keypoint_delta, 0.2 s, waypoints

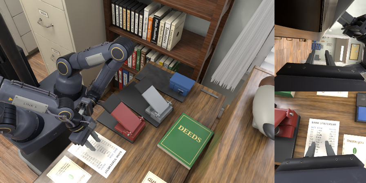R -145 852 409, 41 90 -16, -37 0 -93, 33. L -251 904 537, -32 0 -95, 0 -100 0, 33. Camera 907, 3 77 64, 100 -4 0

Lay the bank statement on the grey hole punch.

R500516499 L500500495
